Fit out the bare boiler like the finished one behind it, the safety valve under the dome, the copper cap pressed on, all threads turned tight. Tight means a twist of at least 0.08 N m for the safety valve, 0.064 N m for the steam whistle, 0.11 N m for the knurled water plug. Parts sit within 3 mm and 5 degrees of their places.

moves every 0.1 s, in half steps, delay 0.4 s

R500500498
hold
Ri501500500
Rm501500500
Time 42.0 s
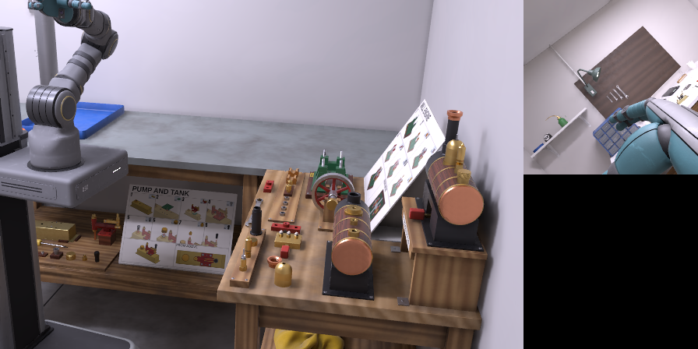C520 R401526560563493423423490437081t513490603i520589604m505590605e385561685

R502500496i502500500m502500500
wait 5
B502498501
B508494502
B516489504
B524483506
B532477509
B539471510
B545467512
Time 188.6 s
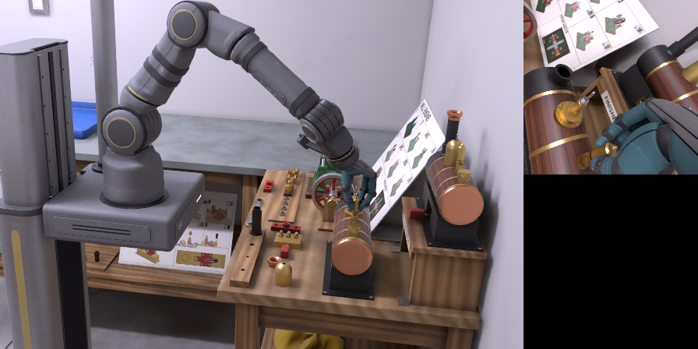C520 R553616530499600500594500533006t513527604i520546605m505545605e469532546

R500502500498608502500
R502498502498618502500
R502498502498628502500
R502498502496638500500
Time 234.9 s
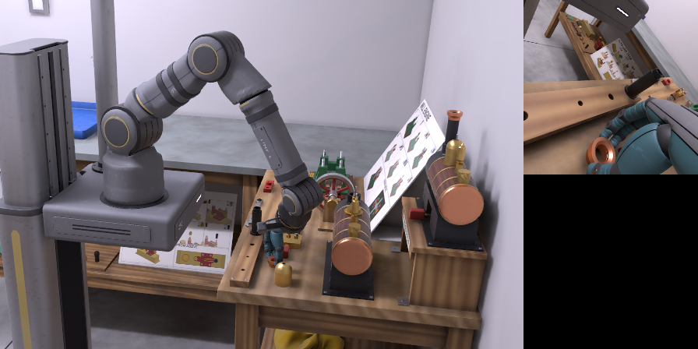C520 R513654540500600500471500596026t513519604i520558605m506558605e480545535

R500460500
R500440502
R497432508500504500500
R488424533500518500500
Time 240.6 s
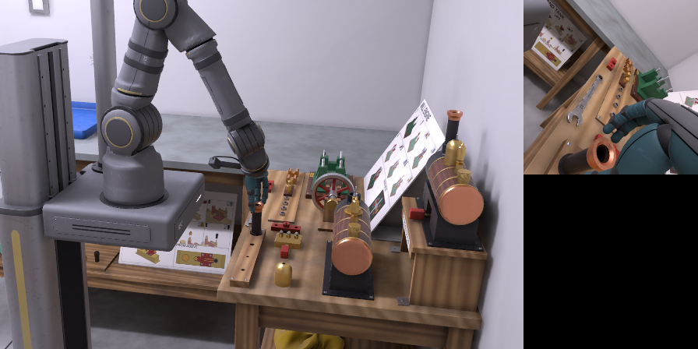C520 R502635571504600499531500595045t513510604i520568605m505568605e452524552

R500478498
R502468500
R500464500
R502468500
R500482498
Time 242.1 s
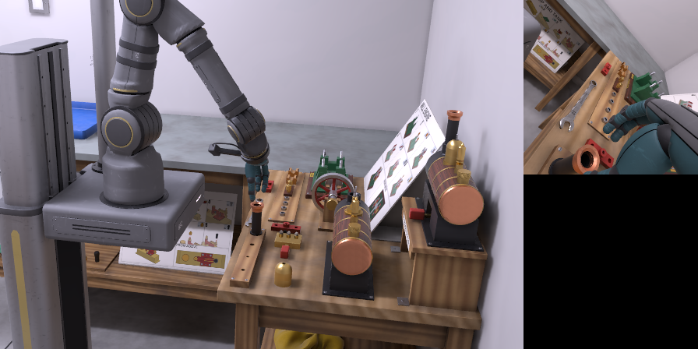C520 R502628571504600499531500595046t516512605i520571605m506570605e444522554

Rt487519486i500505495m499509492
Rt495506496i500503496m500504496
R502502500504500500500t497502499i500503497
R502514502519500496500t498501500
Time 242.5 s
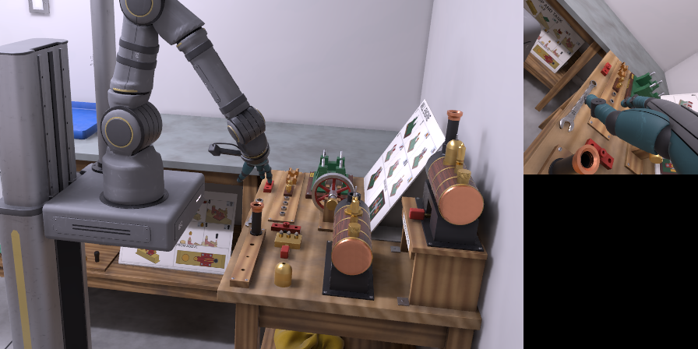C520 R502628571504600499531500595037t560568576i522615587m504619594e444522554

R502528504537498492500t500499501
R502540504549498489500t499500501i500501499
R504544504554500488500i500501498
R506552505552500487500
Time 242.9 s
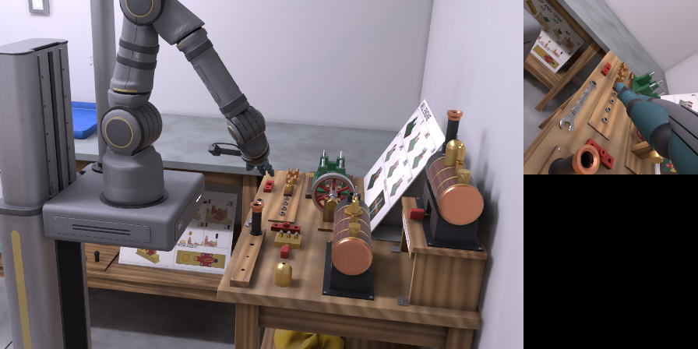C520 R502628572504600500531499595025t548587562i522620582m504629586e445522554

R504560504545500489500
R502562504529500491500t501500500i500501499
R500552502515500496500e550556447
R500532502e520530466
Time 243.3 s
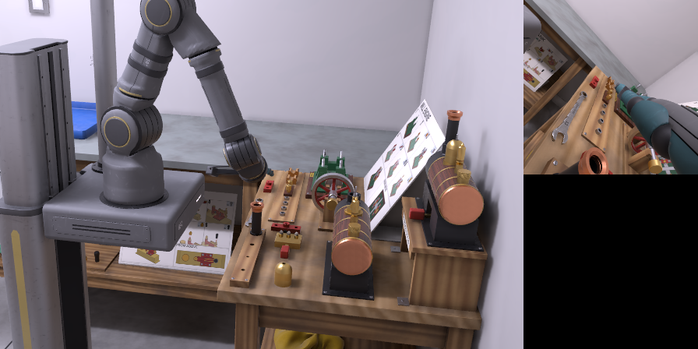C520 R502634573509596525529474592026t547587563i522621581m504629585e458526546

Ri500501498
Rt499500500
hold
Rt499500500i500501499
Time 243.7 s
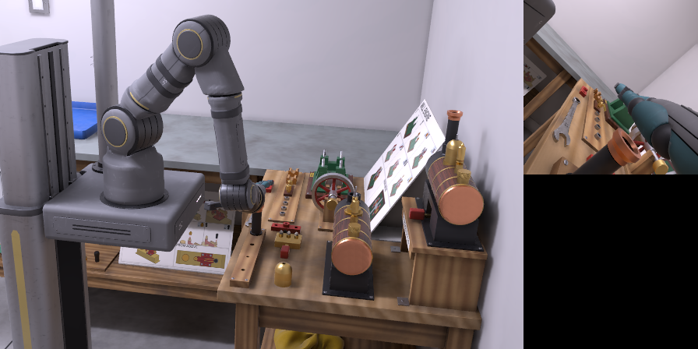C520 R503644575514588545527453584026t548587562i522621582m504629585e474539535

R498502498
R498510500500500502500e493512467
R498518500i500501498e485524438
R502520498500500500500e483528432
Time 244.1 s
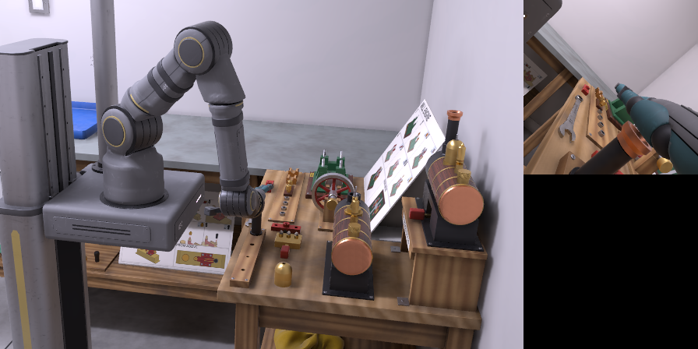C520 R503646575514588545527453584025t547587562i522620582m504629585e474541532

R502518498e487526448
R502514498i500501499e494522465
R500514500e493520471
R500512500e495520475
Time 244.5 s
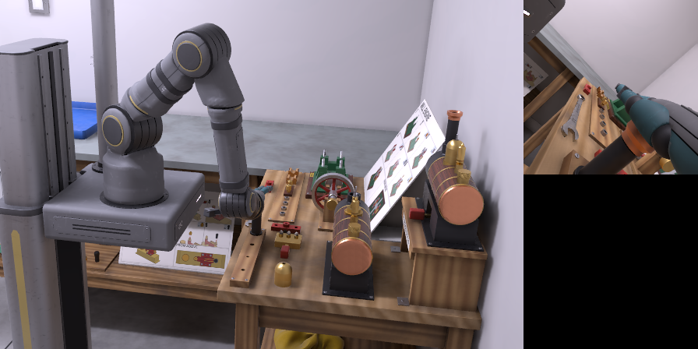C520 R503647575514588545527453584025t546587562i522621581m504629585e473542527

R500514500i500502498e495520475
R502516498500502500500i500500499e497522475
R502520498e499524476
Rt501500500
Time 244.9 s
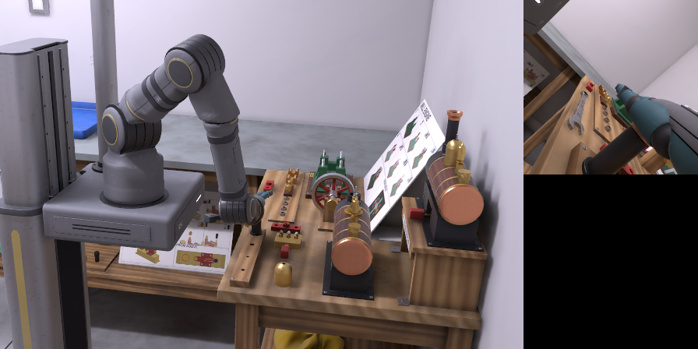C520 R503650575514588545527453584025t546587562i522620582m504629585e471547519

hold
R500510500t499501500
R500502500
R502490500t498501500i501502497
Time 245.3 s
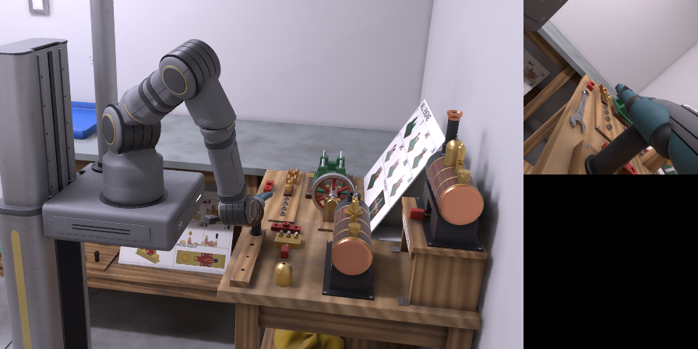C520 R503651575514588545527453584025t547587562i522620583m504629585e470548516

R502480500
R502472500t498501500i501503496
R500470500i500503497
R500478500
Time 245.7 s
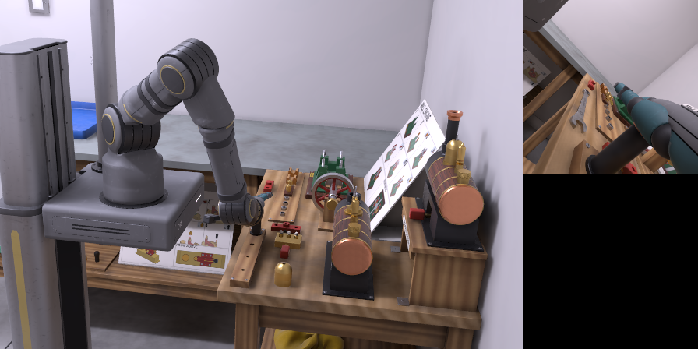C520 R503651575514589544527454585025t548587562i522619583m504629585e469548516

hold
Rt501499500
hold
Rt501500500i500499500
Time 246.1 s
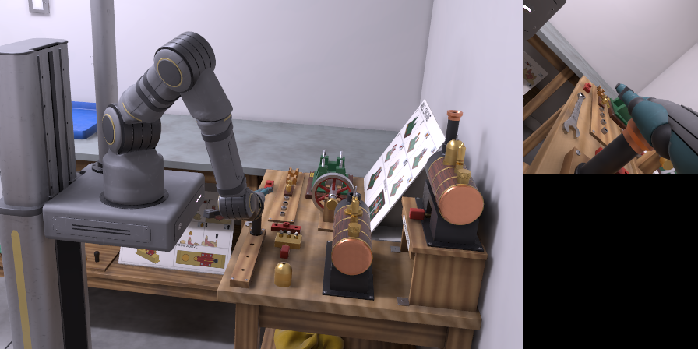C520 R503647575515588544527453584025t547588562i523620582m504629585e467545518

R500496498
R502476498i500499501
R502452498
R502428500
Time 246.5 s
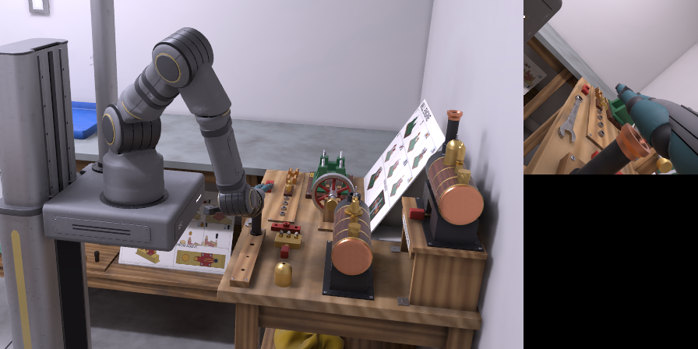C520 R503645575515588545527453584026t546587562i523622580m504629585e466543519

R500418500
R498424500
R500440500
R500464500
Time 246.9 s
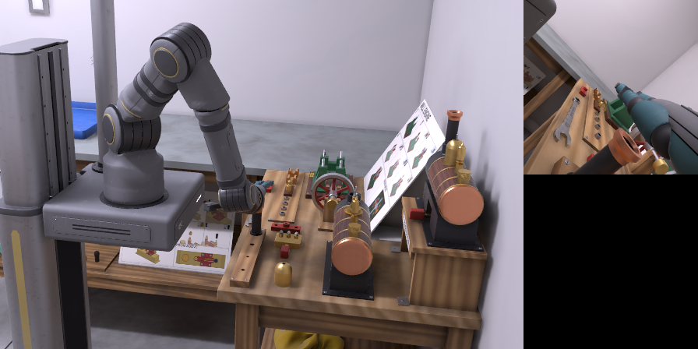C520 R503642575515588545527453584025t547587562i523621581m504629585e464540521

hold
hold
hold
B499500500
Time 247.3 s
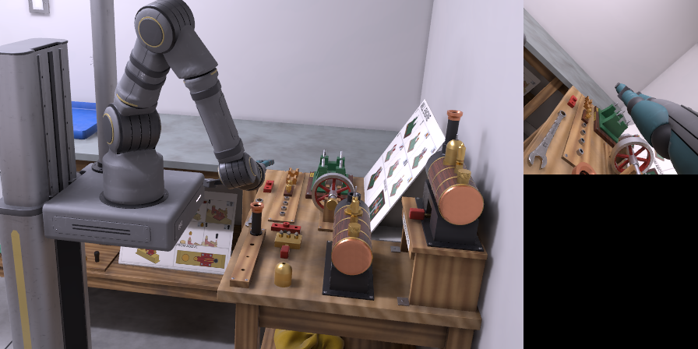C520 R503629575515589544527453584025t547587562i522620582m504629585e456530531

B492499500
B478497501
B461495501
B448493502
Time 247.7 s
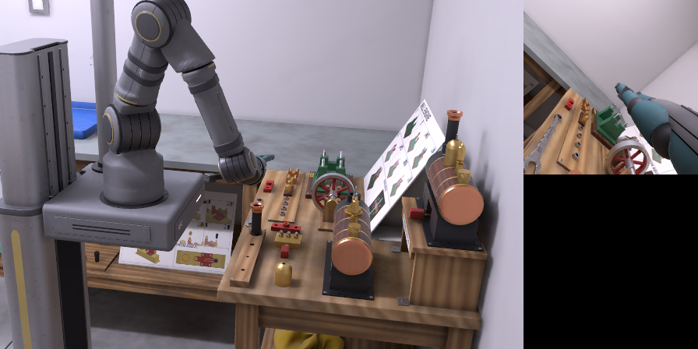C520 R503627575515588545527453584025t547587562i522620582m504629585e455529533

B441492502
B440492502
B444493501
B453494501
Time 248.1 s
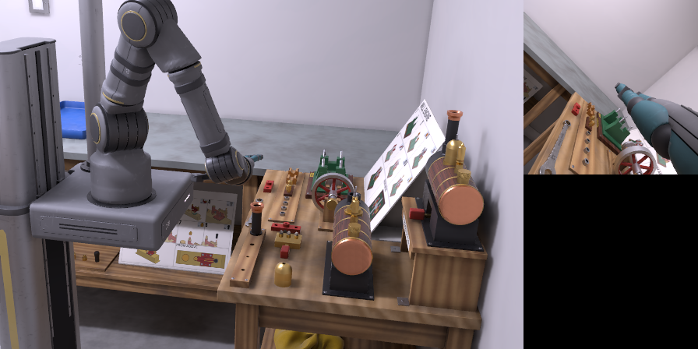C520 R493627575514588545527453584025t547587562i522620582m504629585e447529533

B467496501
B483498501
hold
hold
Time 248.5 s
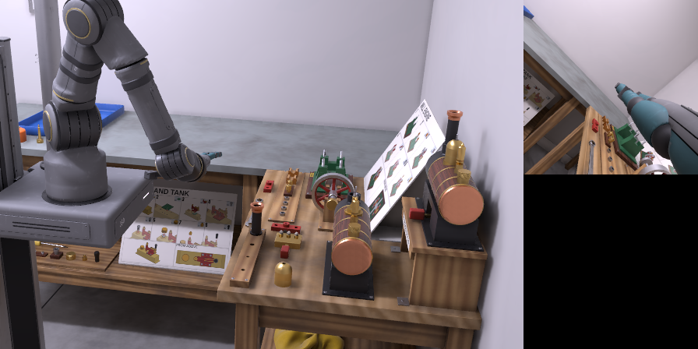C520 R469627576514588545527453584025t547587562i522620582m504629585e424529534

hold
hold
hold
hold
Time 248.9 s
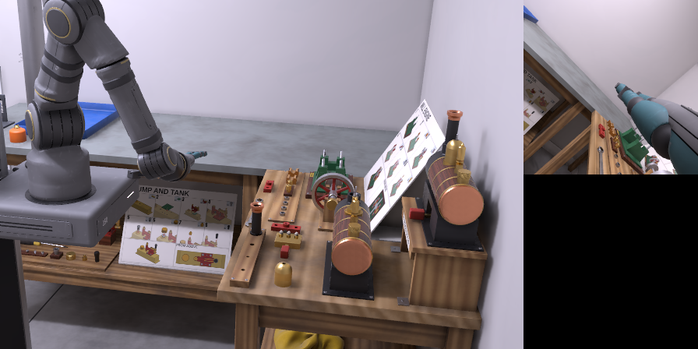C520 R462627576514588545527453584025t547587562i522620582m504629585e415529534

hold
Rt506496502i500498503m500499501
Rt518477514i499489511m500491508
Rt514452530i498481517m501481515
Rt490431538i498474518m501469517
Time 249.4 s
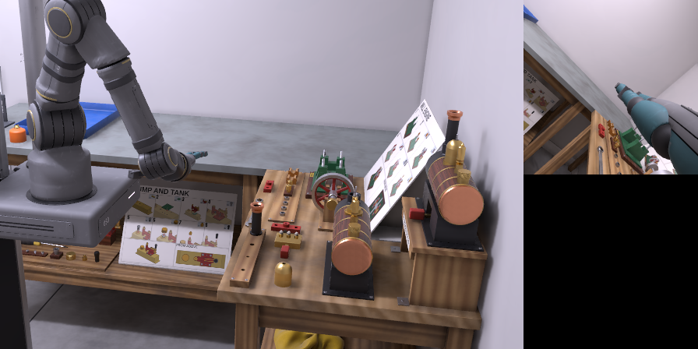C520 R463627576514588545527453584025t547587562i522620582m504629585e415529534

Rt452424528i499481511m501470511
Ri499487507
Rt468470500
hold
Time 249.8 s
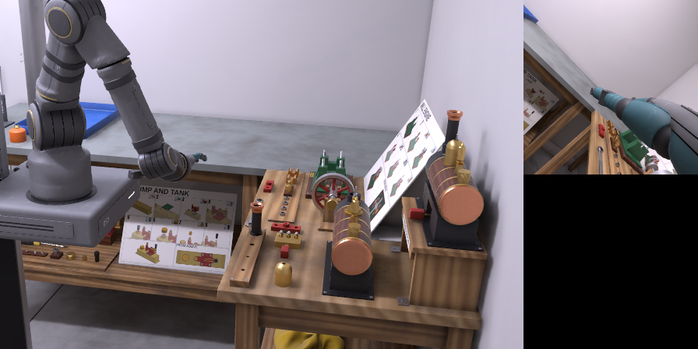C520 R462627576514588545527453584042t564557583i521607595m504615597e415529534

R502500498t494500499i500496501m500498500
R511502487494502495500t497509500i500490501m500492500
R525508471489504491500t498515501i500486501m500487501
R546514449480510482500t500513500i500488500m500487500
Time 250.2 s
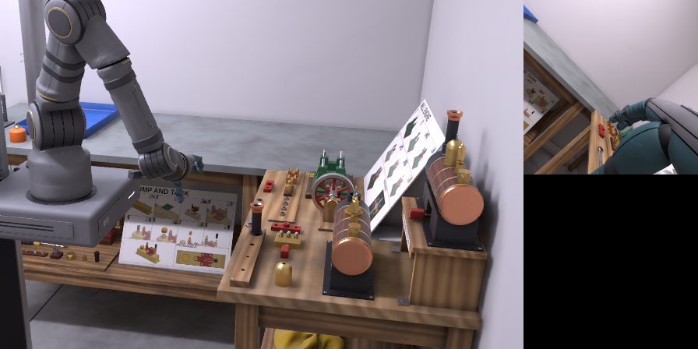C520 R462627576514588545527453584081t517493604i520589604m505590605e415529534

R564520430473512475500t500506500i500496500m500488500
R578524414465516470500t500504500i500496500m500495500
R584528406461516468500i500499500m501500500
R576528414463514470500t500506500i500497500m500499500e505518468
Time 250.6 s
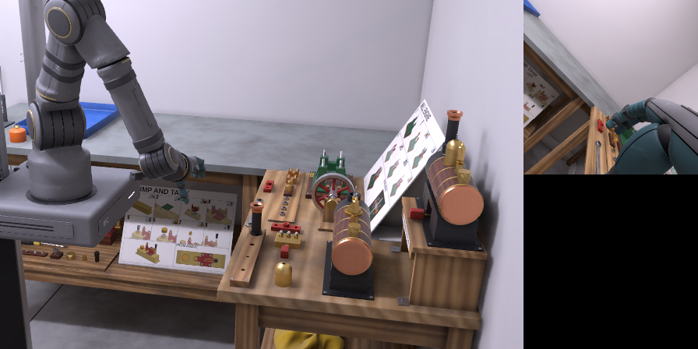C520 R465628573518589541526456586064t513502604i520576606m505580605e415529534

R562524430468512476500t499500500i500501500m500499500e483532432
R553520441474510479500t500504500i500498500m500497500e462546403
R552516443476510479500t500498500i500499500m500498500e450564388
R564518430471512475500m500499500e452586386
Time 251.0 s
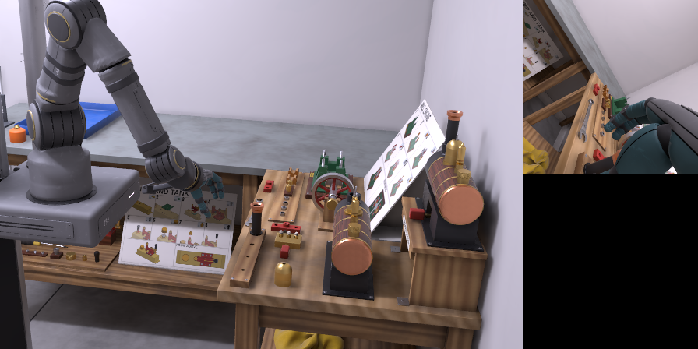C520 R479632558537591520527469591053t513508604i520572605m505573605e416530531

R577524418465516470500e457606391
R582524412463516470500e470612408
R575524420467516472500
R559520438472512479500
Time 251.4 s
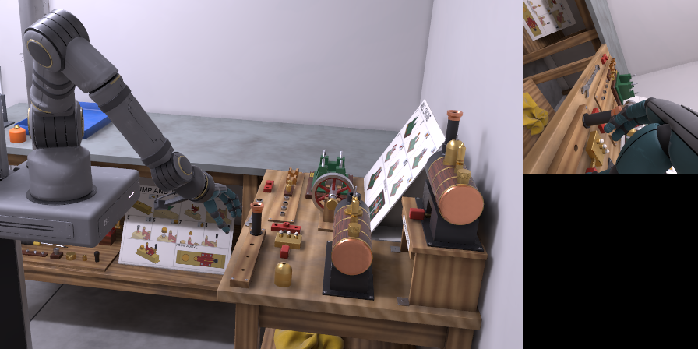C520 R489636546549587502530481594049t513510604i520571605m505571605e411538516

R541516456479508486500
R522510478489504493500
R509504491
hold
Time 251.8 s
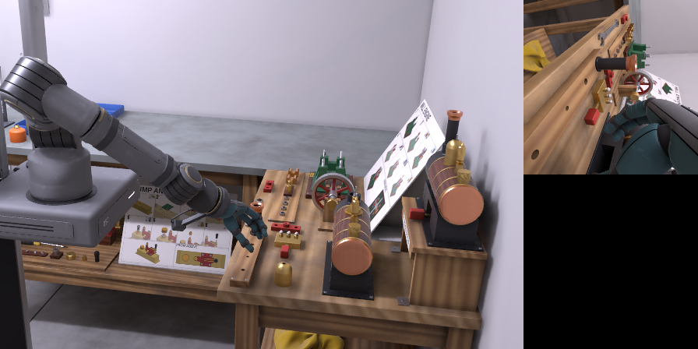C520 R503640531562575479536495593050t512508604i520571605m505571605e406556500

hold
hold
hold
hold
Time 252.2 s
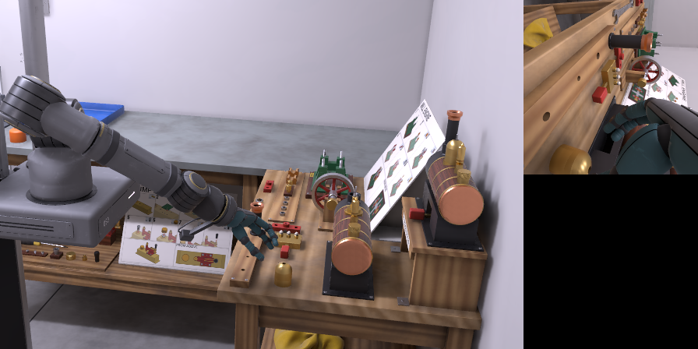C520 R507641526565571472539500592050t512508604i520571605m505571605e406563497

R500500502
hold
R502500502
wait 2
R500500500
R502502498
R513516493
R528532487500500498500
R538544484
R538546484
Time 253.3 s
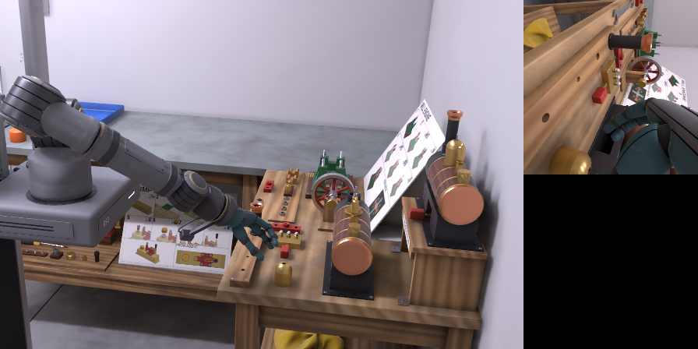C520 R508641526565571473539500592050t512508604i520571605m505571605e406563497

R534540487
R525532491
R515518494
R506508497
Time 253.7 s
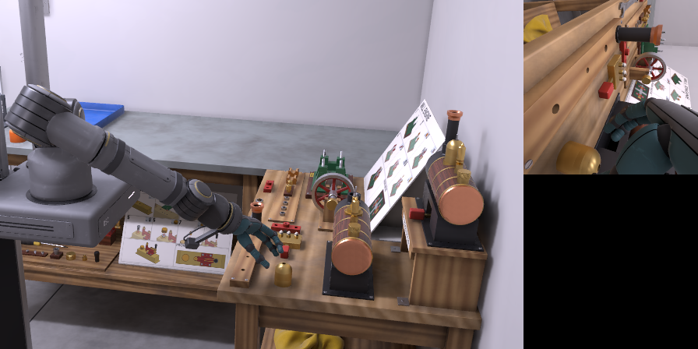C520 R511646525566570473539499592050t512508604i520571605m505571605e409568496

hold
hold
Rt500503500i500498500m500497500
Rt500505500i500495500m500495500
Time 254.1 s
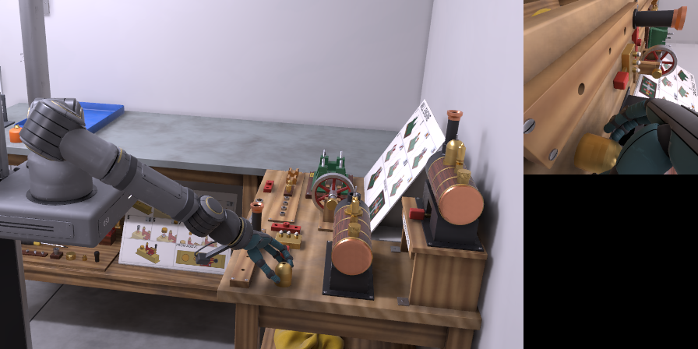C520 R516652523566570473539499592050t512508604i520571605m505571605e414573496

Rt500505500m500495500
Rt500505500i500495500m500495500
Rt500504500i500495500m500495500
Rt500504500i500495500m500495500
Rt500504500i500495500m500495500
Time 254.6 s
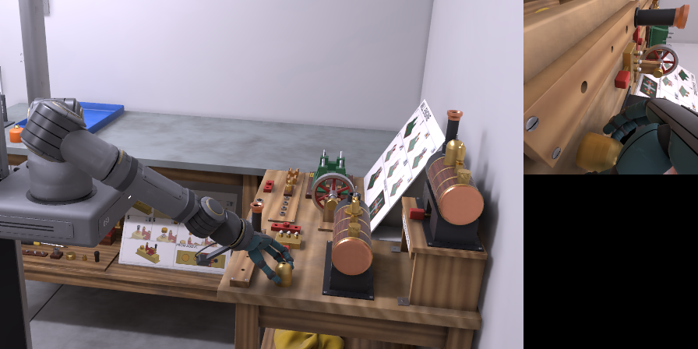C520 R516652522566570473539499592044t513511604i520568605m505567605e414574496

Rt500504500i500495500m500495500
Rt500501500i500499500m500499500
Rt500505499i500498499m500498499
Rt501510498i500496499m500497498
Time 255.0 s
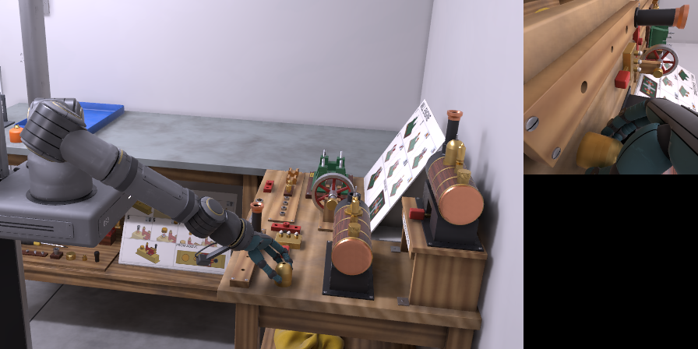C520 R516652522566570473539499592034t513515605i520562606m505562605e414574496

Rt501510498m500496498
Rt501510498i499495499m500495499
Ri499494499
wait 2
R502480500
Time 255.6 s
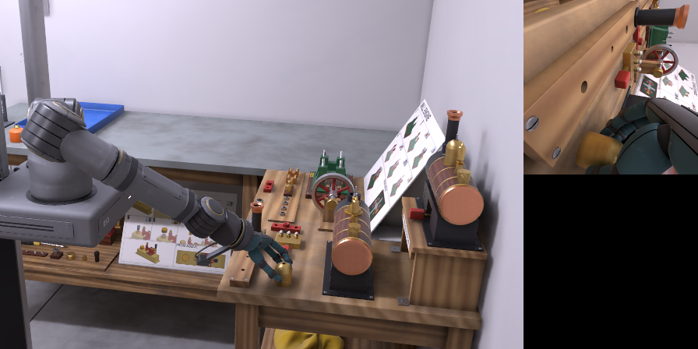C520 R516652522566570473539499592031t513517604i520560605m505560605e414574496

R506456503
R521426514500500502500
R537408526e528422539
R558390536502500504500e542412557
R570382544e549412572
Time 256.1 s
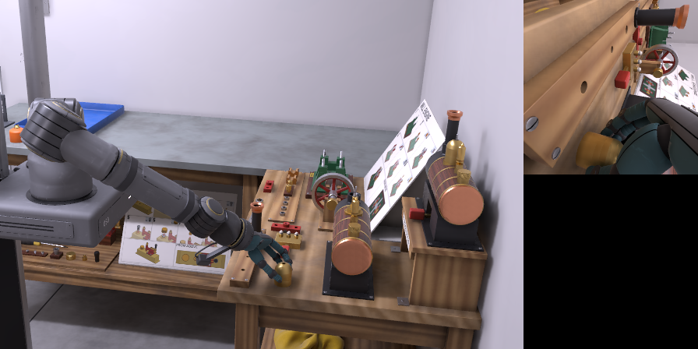C520 R516652522566570473539499592031t513517604i520560605m505560605e414573496

R579378549502500504500e555412588
R585380555502500504500e558424599
R590384558502500504500e559442603
R592388560504500504500e562462601
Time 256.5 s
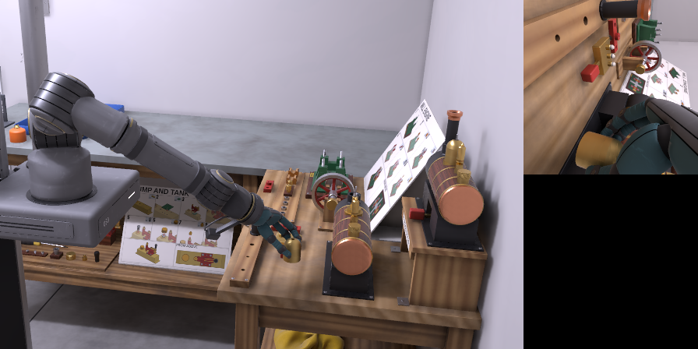C520 R522637526565571473539500592031t513517604i520560605m505560605e418560502

R592404560
R585424555502500502500
R562464541
R538496524
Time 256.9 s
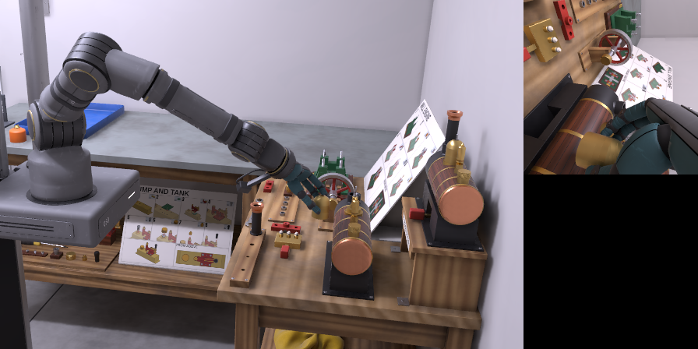C520 R537616535563573474539500592031t513517604i520560605m505560605e429546518

R517512510
R506508503
R500502500500500500500
hold
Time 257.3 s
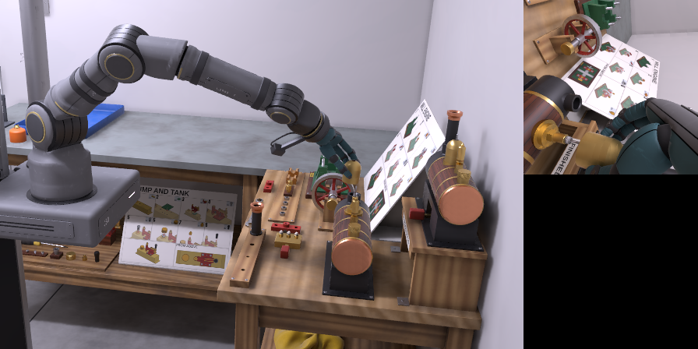C520 R552602545561575475538500592031t513517604i520560605m505560605e439545532

hold
hold
hold
hold
